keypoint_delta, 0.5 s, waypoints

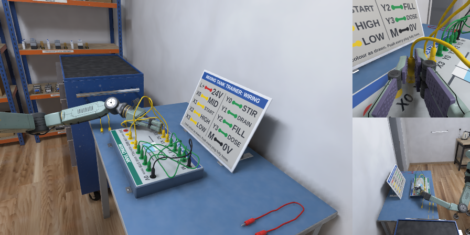R -52 472 903, 91 17 -38, -38 -1 -92, 11. Base. Camera 560, 3 43 90, 100 -6 0

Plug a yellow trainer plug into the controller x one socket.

R502514500495508491503508510 B500500500
